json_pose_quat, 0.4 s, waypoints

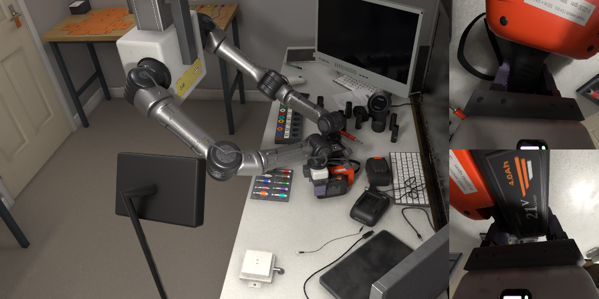R 608 -140 43, 0 0 -100, 45 -89 0, 63. L 641 -5 29, 14 -22 -97, -84 -54 0, 46. Base. Camera 816 -1203 1091, -36 70 -62, 92 37 -12
{"right": {"position": [0.608, -0.140, 0.043], "rotation": [0.000, 0.973, 0.231, 0.001], "gripper": 0.063}, "left": {"position": [0.641, -0.005, 0.029], "rotation": [0.064, 0.869, -0.476, 0.115], "gripper": 0.046}, "base": [0.000, 0.000, 0.000]}

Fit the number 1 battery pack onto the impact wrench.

{"right": {"position": [0.617, -0.135, 0.043], "rotation": [-0.001, 0.973, 0.232, 0.004], "gripper": 0.053}, "left": {"position": [0.642, -0.005, 0.030], "rotation": [0.064, 0.869, -0.477, 0.114], "gripper": 0.032}}
